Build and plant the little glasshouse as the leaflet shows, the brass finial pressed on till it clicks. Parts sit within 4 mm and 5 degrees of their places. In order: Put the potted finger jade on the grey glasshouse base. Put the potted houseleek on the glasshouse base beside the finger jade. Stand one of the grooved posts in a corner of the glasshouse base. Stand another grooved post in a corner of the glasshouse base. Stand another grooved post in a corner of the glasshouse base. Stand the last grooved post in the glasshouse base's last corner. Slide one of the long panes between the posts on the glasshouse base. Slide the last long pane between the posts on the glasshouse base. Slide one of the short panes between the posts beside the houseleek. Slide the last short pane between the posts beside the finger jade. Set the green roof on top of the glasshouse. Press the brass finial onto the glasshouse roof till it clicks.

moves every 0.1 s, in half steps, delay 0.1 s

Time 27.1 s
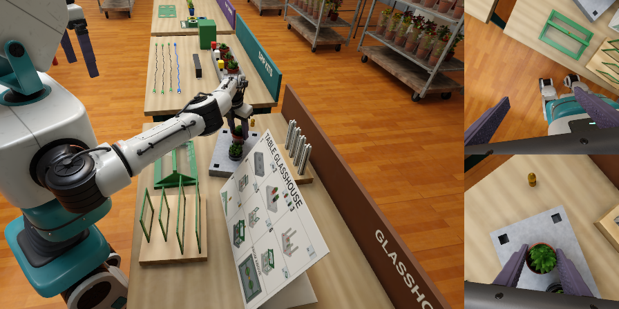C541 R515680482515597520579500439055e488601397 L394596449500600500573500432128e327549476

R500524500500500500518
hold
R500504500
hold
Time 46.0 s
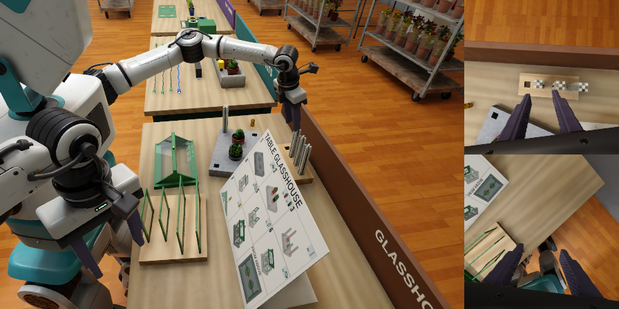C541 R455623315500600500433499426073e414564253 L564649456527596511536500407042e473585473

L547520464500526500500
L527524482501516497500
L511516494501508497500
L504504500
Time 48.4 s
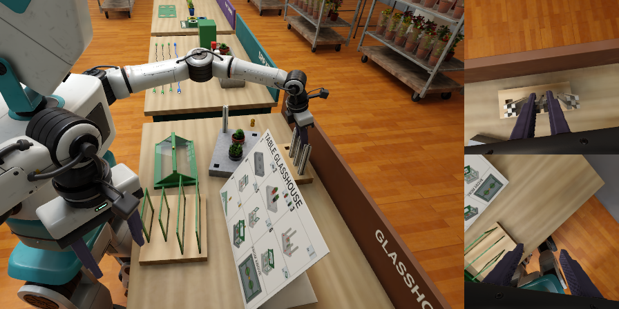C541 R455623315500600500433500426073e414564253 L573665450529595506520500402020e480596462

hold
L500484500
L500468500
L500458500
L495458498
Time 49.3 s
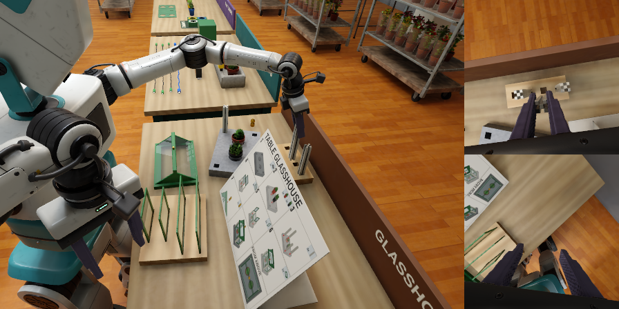C541 R455623315499600500433499426073e414564253 L565650449530595505516500401020e475588469

L397460493499510503500e440470574
L397462493499510503500e439482568
L395466494499512503500e441490560
L395468494499512503500
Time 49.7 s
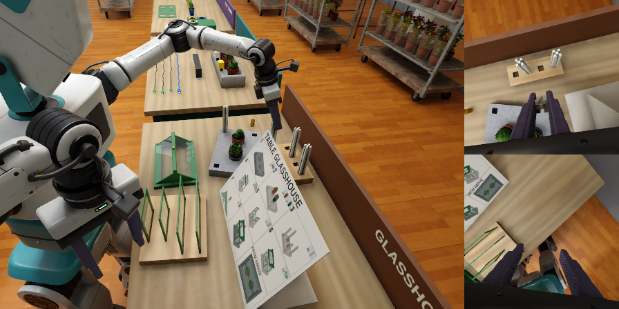C541 R455623315499600500433499426073e414564253 L543641447531595502508500400020e462582486

L394472492499510503500
L393476493499510503500
L391484494501512502500
L393496493501512502500
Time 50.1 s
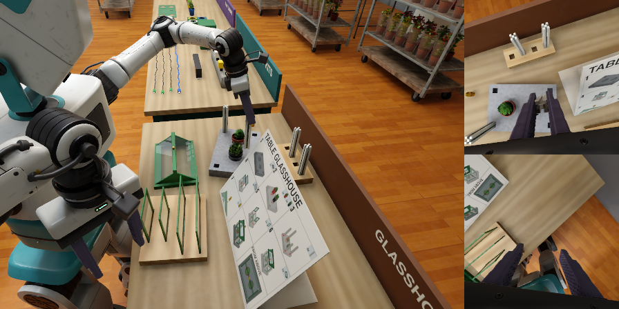C541 R455623315499600500433500426073e414564253 L520636445531595500500500400020e449583497

L398522495500510504500
L410546495500510504500
L435568496499510503500e461534525
L460578496499510503500
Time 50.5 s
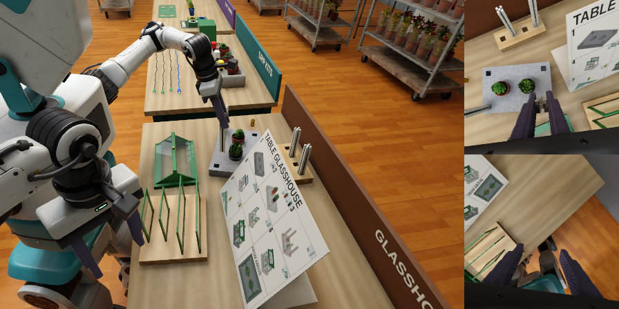C541 R455623315499600500433500426073e414564253 L499642444530595498492500400020e438590505

L478566498499508503500
L490546498
L497522499500502500500
L500506500
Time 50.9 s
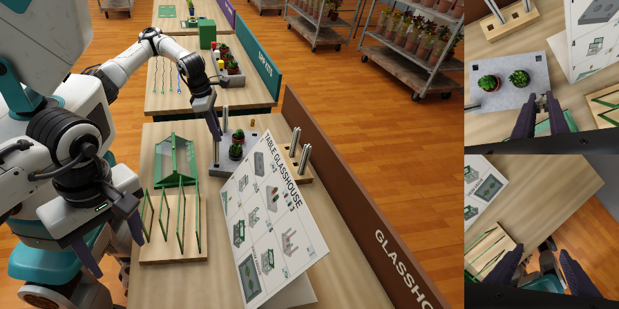C541 R455623315500600500433500426073e414564253 L495654443529596496488500401020e434596507

hold
hold
L502502499
L504504498
L504506498
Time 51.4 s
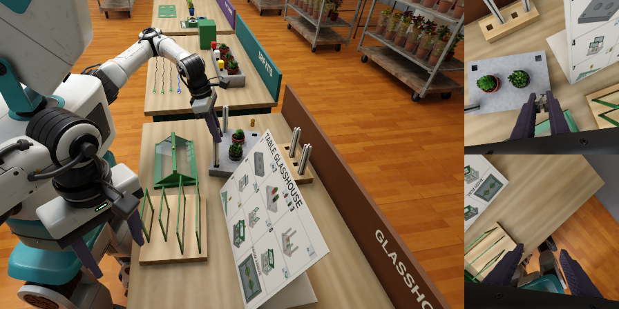C541 R455623315500600500433500426073e414564253 L496655443529596496487500401020e433596507

L502508499
L500510500
L498510501
L500510500
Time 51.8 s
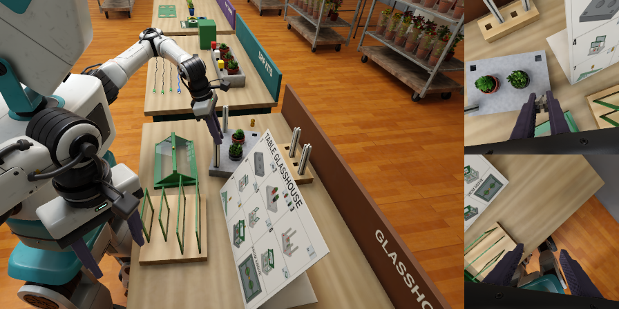C541 R455623315500600500433500426073e414564253 L496657443529596496487500401020e434596507

L500512500
L500512500
L500510500
L500510500
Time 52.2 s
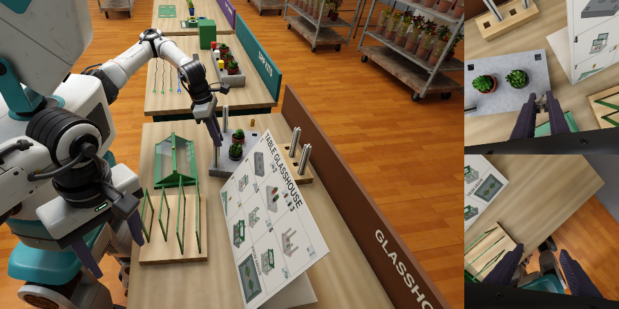C541 R455623315500600500433500426073e414564253 L496659443529596496487500401020e434597507

L500512500
L500512500
L500510500
L500510500
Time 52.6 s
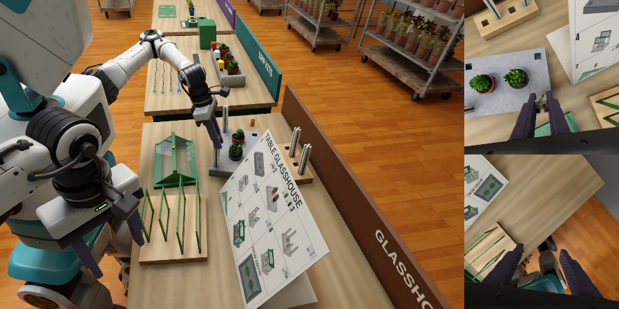C541 R455623315500600500433500426073e414564253 L496662443529596496487500401020e434597507

L500510500
L500510500
L500510500
L500510500500500500516
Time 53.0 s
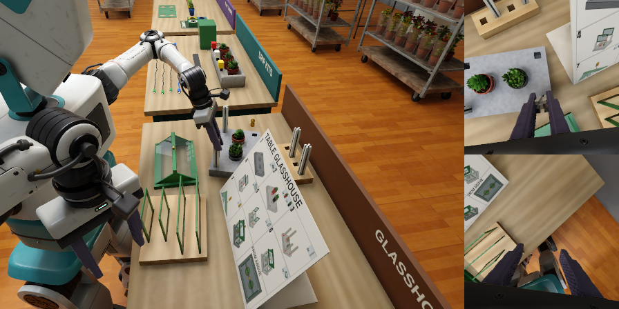C541 R455623315500600500433500426073e414564253 L496664443529596496487500401020e434598507

hold
hold
hold
hold
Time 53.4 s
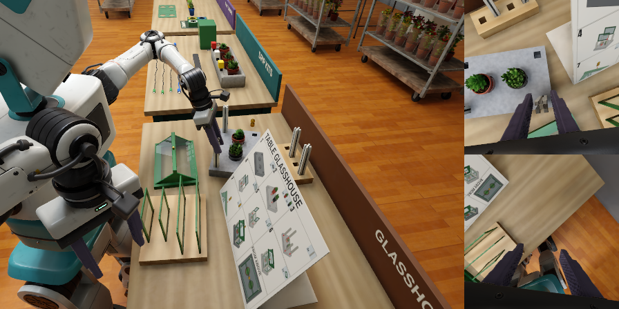C541 R455623315500600500433500426073e414564253 L496665443529596496487500401036e434598507

hold
hold
hold
hold
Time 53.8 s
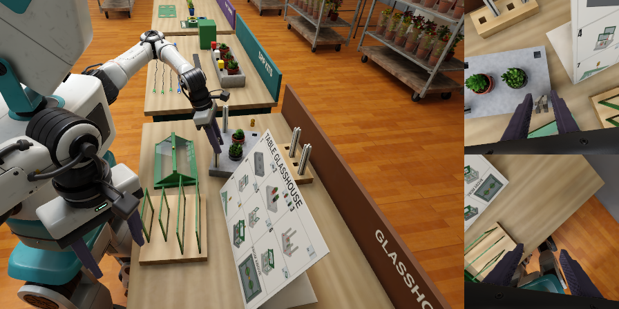C541 R455623315500600500433500426073e414564253 L496665443529596496487500401036e434598507

hold
hold
hold
hold
hold
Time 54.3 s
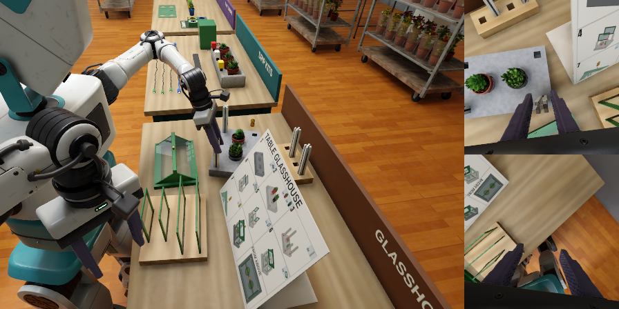C541 R455623315500600500433500426073e414564253 L496665443529596496487500401036e434598508

hold
L500482500
L500462500
L500452500
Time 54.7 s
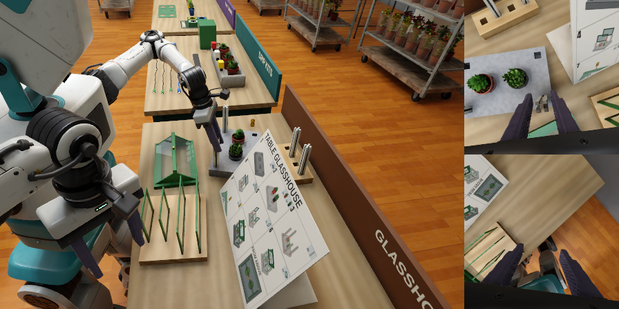C541 R455623315500600500433499426073e414564253 L496662443529596496487500401036e434598508

L504450500500500500506
L528452506500496500500
L554458512500492500500e526470484
L579474517500490500500e535468480
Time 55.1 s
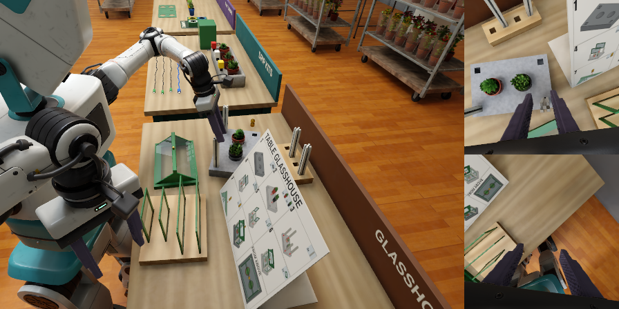C541 R455623315500600500433500426073e414564253 L500652444530595497489500401036e435595507

L597486522500490500500e544470472
L603496525500488500500
L605498524501488497500
L605498524501488497500
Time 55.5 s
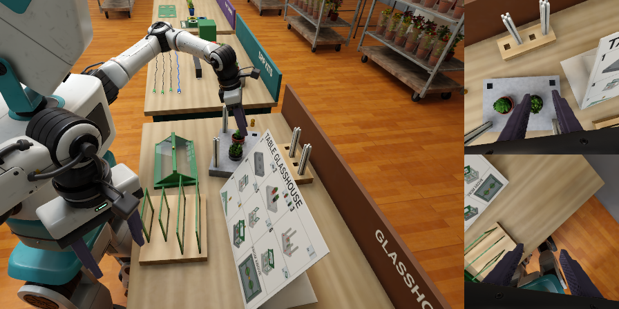C541 R455623315500600500433499426073e414564253 L520649449529596499498499400042e444589501

L605498524501488497500
L605500524501488497500
L605500524501488497500e559490444
L605500524501488497500e560492437
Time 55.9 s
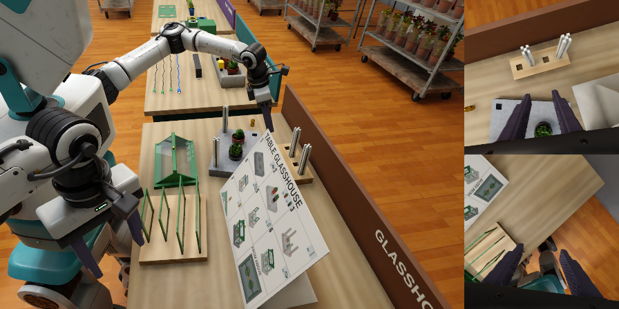C541 R455623315500600500433500426073e414564253 L543649455529596501507500400042e456586492

L604502522501488497500e562502429
L597508522502488499500e560512421
L585516521502490499500e557518418
L561522513501492497500e538522439
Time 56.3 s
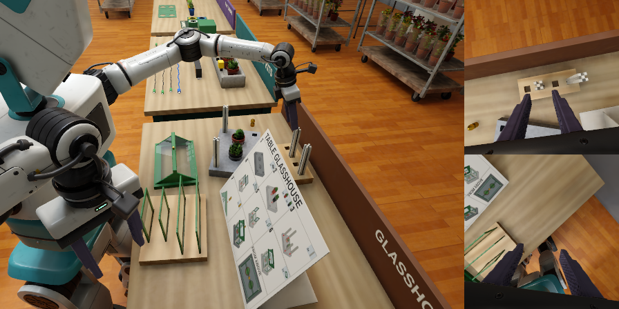C541 R455623315500600500433499426073e414564253 L564649460528596504515500401042e470586477

L534524509501494497500
L516518505
hold
hold
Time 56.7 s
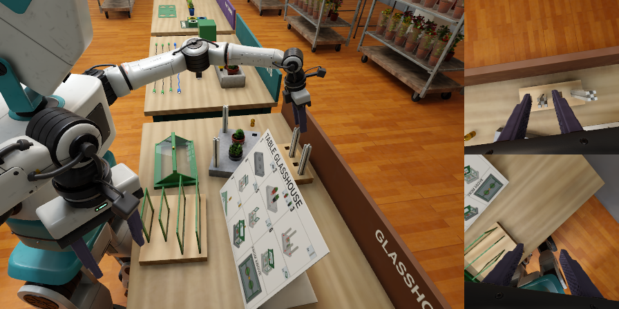C541 R455623315500600500433500426073e414564253 L571653462529596505518500402042e477590467

hold
hold
hold
L498516501500498500500
L498534501500496500500
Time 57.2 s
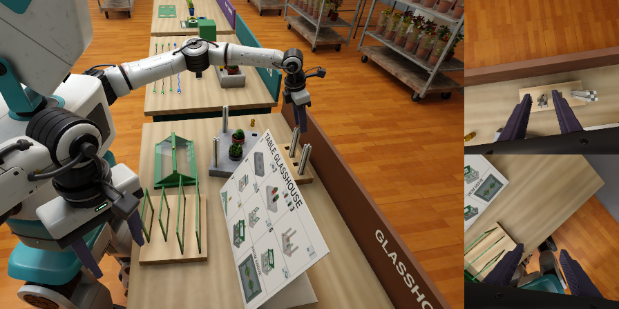C541 R455623315500600500433500426073e414564253 L571654462529595506519500402042e477590468

L498542501
L500540500
L500536500
L500528500
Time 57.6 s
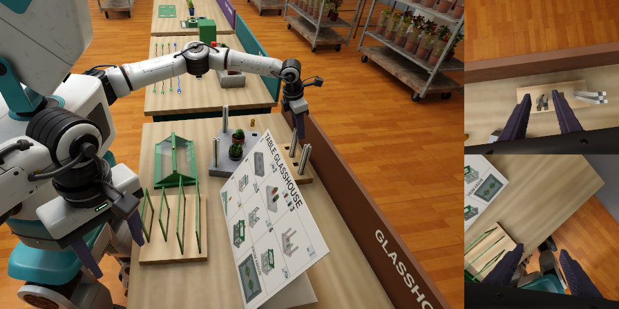C541 R455623315500600500433500426073e414564253 L571662462529595506520500402042e477593469

L498516501
hold
hold
L500498500500500500460
L502500499
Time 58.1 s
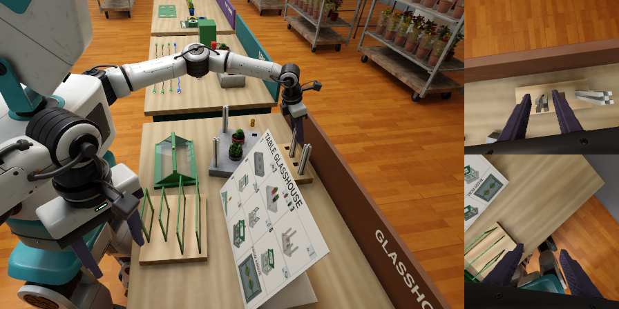C541 R455623315500600500433500426073e414564253 L570665462529595506520500402042e477595469

hold
hold
hold
hold
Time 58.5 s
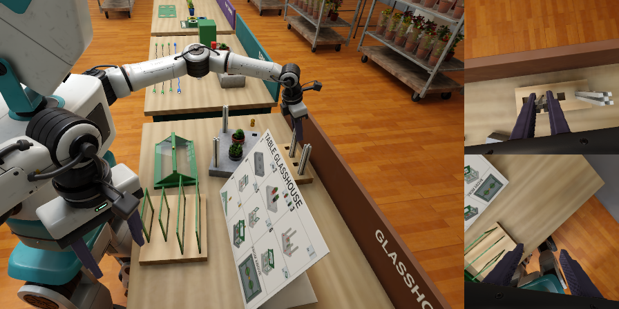C541 R455623315500600500433500426073e414564253 L571665462529595506520500402020e477595469

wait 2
L500484500
L498468501
L498460501500498500500
L496460505500492500500
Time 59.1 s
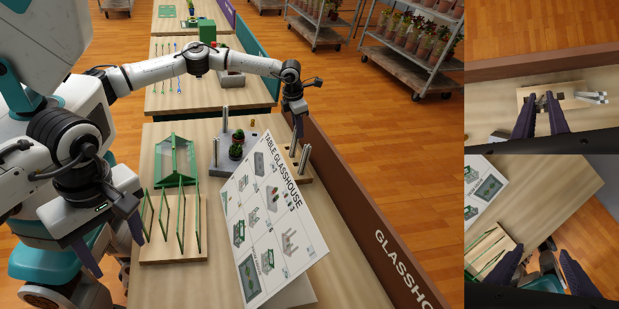C541 R455623315500600500433499426073e414564253 L570661462529595506520500402020e476594469

L487464514500480500500
L474470527500470500500
L465478536500464500500
L460486539498462501500
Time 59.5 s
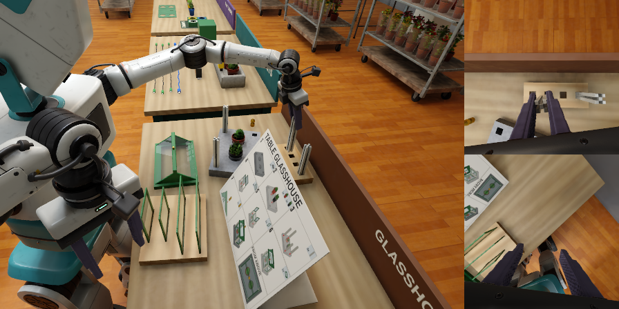C541 R455623315499600500433499426073e414564253 L566654466528595511537500407020e474589471

L461492538498464501500
L460494539501464502500
L460494539501464502500
L460494539500462500500
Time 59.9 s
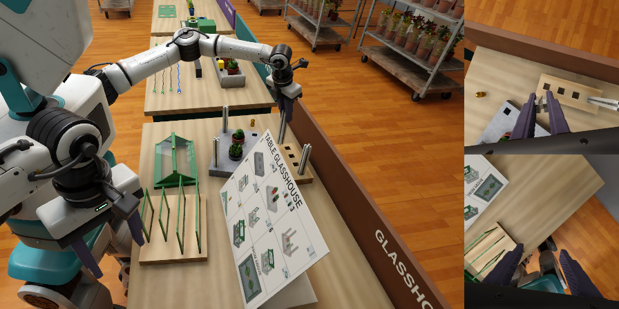C541 R455623315499600500433499426073e414564253 L557652475524595518561500421020e469587479

L460496539500462500500
L460498539500464500500
L459496537500464500500e480490522
L457498538500464500500e482492521
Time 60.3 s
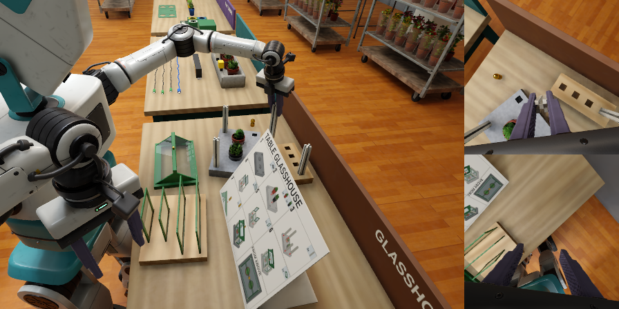C541 R455623315499600500433499426073e414564253 L548651483518595524580499441020e464585484

L459498537500464500500e481494519
L460502539499464503500
L459504537498462501500
L459508535500464500500
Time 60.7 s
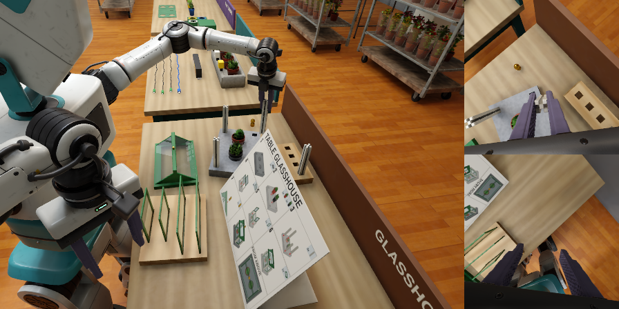C541 R455623315499600500433500426073e414564253 L539651491510596527594500465020e459584489

L467516528500468500500
L478520518501474502500
L489516510501486502500
L497506504500496500500
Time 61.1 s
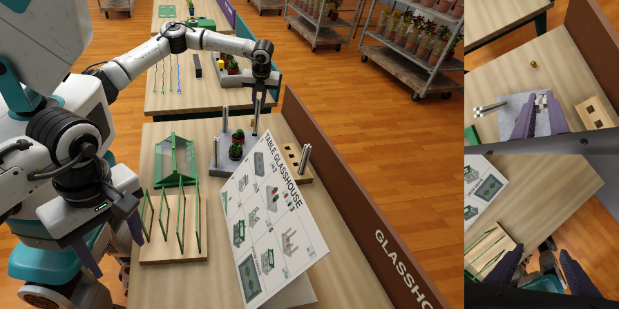C541 R455623315500600500433500426073e414564253 L533654496504596529599500486020e457586492

L500500500
hold
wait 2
L499502498
L499506498
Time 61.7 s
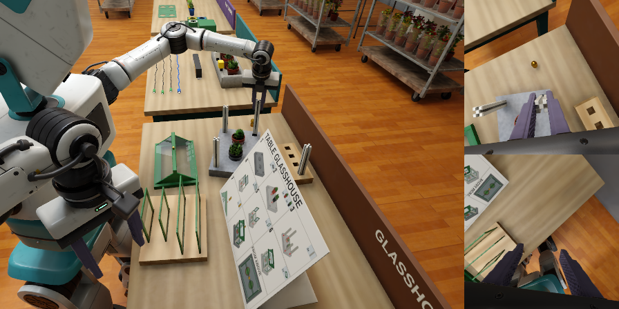C541 R455623315500600500433500426073e414564253 L533655496504596529599500487020e457586492

L499508498
L500510500
L500510500
L500510500
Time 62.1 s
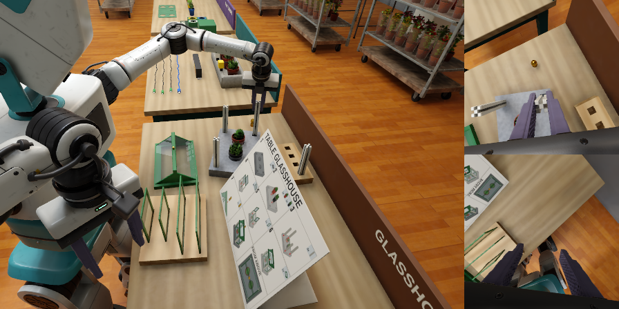C541 R455623315500600500433500426073e414564253 L533656496504596529599500487020e457586492

L500510500
L500510500
L500512500
L500518500
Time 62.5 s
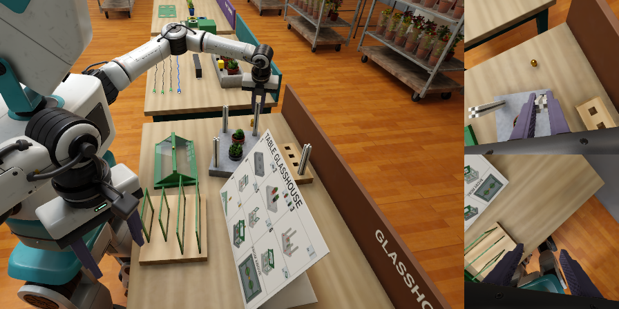C541 R455623315500600500433500426073e414564253 L533658496504596529599500487020e457587492

L501502502
hold
hold
hold
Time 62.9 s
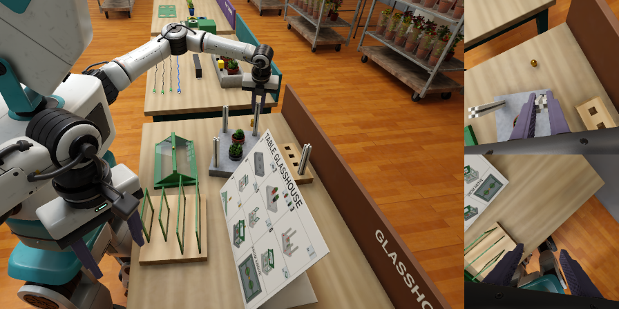C541 R455623315499600500433499426073e414564253 L533658496504596529599500487020e457587492

hold
hold
L498498501
L499494503
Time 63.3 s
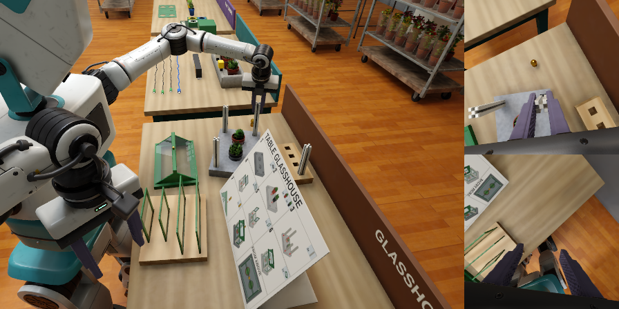C541 R455623315500600500433500426073e414564253 L533658496504596529599500487020e457587492

L499494503
hold
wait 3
L502500499
L502502499
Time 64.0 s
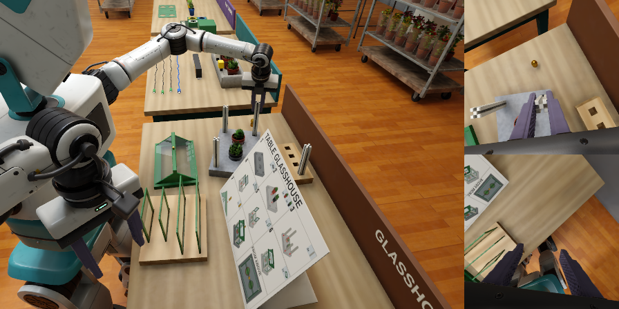C541 R455623315500600500433500426073e414564253 L532657497504596529599500487020e457587492

L502506499
L500510500
L500510500
L500510500
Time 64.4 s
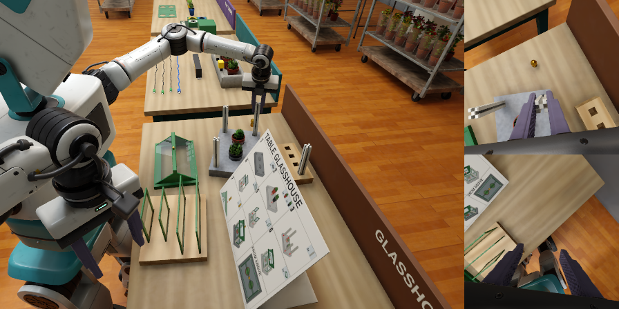C541 R455623315500600500433500426073e414564253 L533658496504596529599500487020e457587492

L500510500
L500510500
L500510500
L500510500
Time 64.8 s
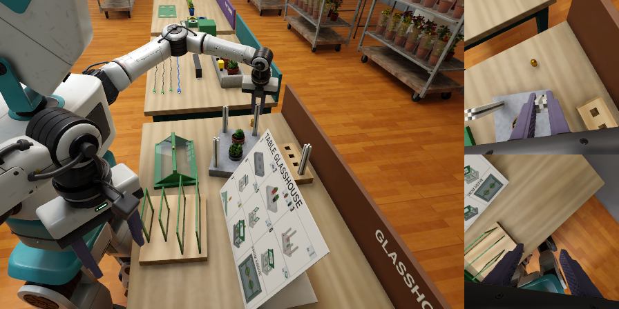C541 R455623315500600500433500426073e414564253 L533660496504596529599500487020e457588492

L500510500
L500510500
L500510500
L500510500
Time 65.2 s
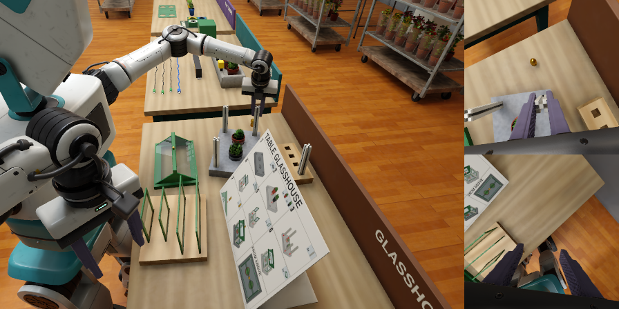C541 R455623315500600500433500426073e414564253 L533663496504596529599500487020e457589492

L500510500
L500508500500498500516
L500504500
hold
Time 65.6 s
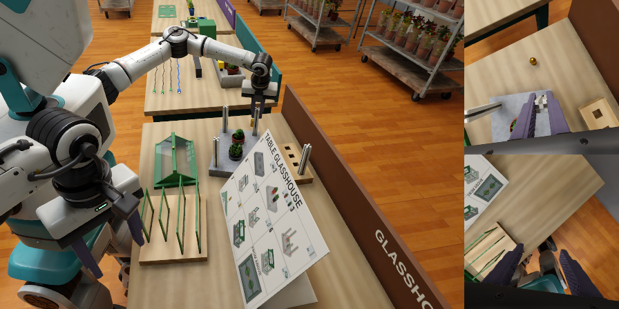C541 R455623315500600500433500426073e414564253 L533665497504596529599500488020e458590492

L500500500
hold
hold
hold
hold
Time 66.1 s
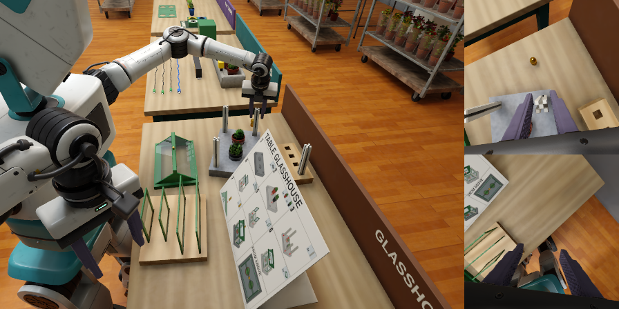C541 R455623315500600500433500426073e414564253 L533665497504596529599500488036e458590492

hold
hold
hold
L500496500
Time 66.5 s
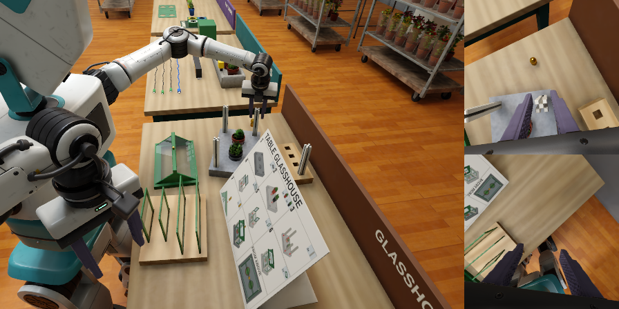C541 R455623315500600500433500426073e414564253 L533665497504596529599500488036e458590492

L500482500
L500464500
L500454500
L503450496501502502506
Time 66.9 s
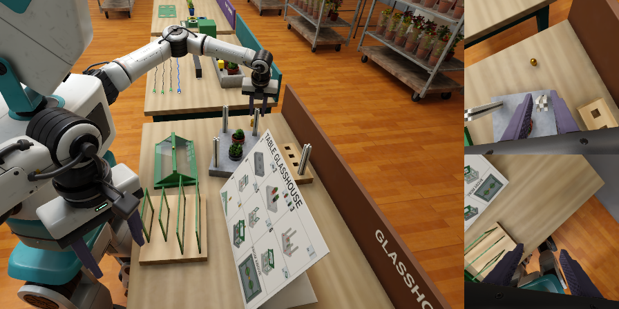C541 R455623315500600500433499426073e414564253 L533661497504596529599500488036e457589492

L511454483501514502500
L524460467502526499500
L534472453502532499500
L540486443500534500500
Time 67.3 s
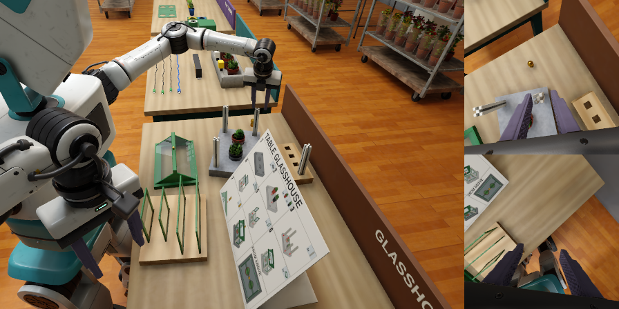C541 R455623315500600500433499426073e414564253 L535651493507595529598500478042e458585491

L543496439500536500500
L543498439500536500500e526492468
L543498439500536500500e527492466
L543498439500534500500e526496464
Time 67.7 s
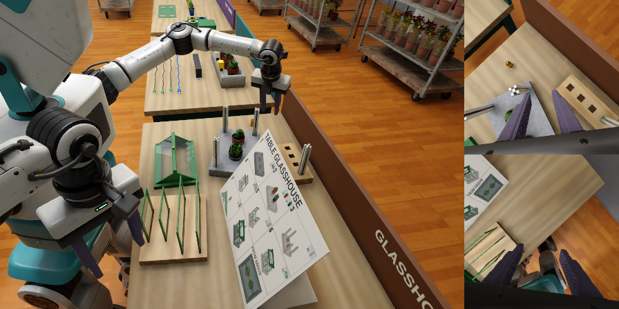C541 R455623315500600500433499426073e414564253 L545649481514595527588500453042e464583484

L544500437500536500500
L542500438500536500500
L543500439500534500500
L543498439499534498500
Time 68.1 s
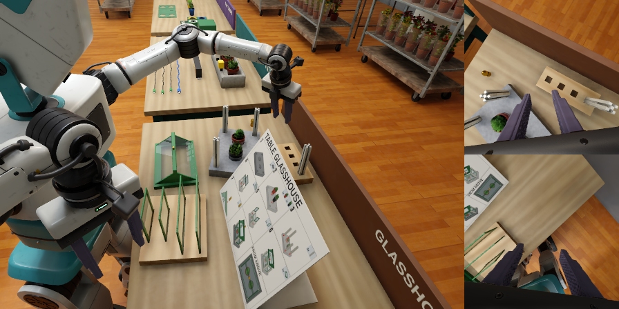C541 R455623315500600500433499426073e414564253 L554649467520595522573501431042e470583476

L542498438499536498500
L542498438500536500500
L542500438500536500500
L542502438499536498500
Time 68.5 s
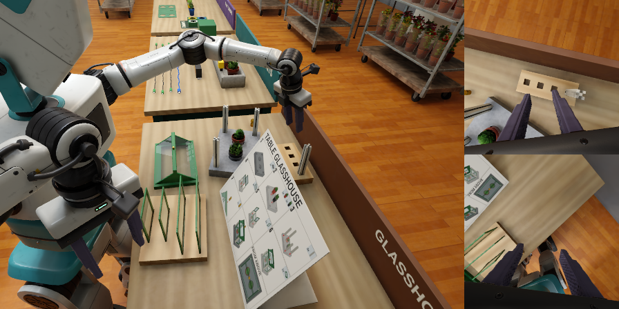C541 R455623315500600500433500426073e414564253 L564649454525595516552501414042e476585467

L539508441499534498500
L538514444500532500500
L530520457500528500500
L517522473500522500500
